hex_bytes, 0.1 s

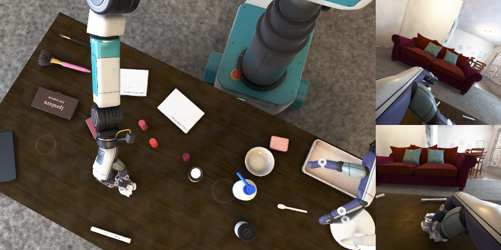R -196 996 28, 42 77 -47, -62 -13 -77, 0, tips 15 39 123, 23 49 119, 7 50 125, -8 29 64, -17 31 56. L 272 699 2, -90 41 -11, -7 11 99, 93, tips 15 10 122, 21 -103 119, 4 -105 123, -13 -106 119, -28 -101 98. Camera 1043, 0 98 20, 100 0 0

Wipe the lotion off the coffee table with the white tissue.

7D47F6838800800800FFF800800800800800800800800800800800800800800800800800800800800800000800800800800800800800800800800800800800800800
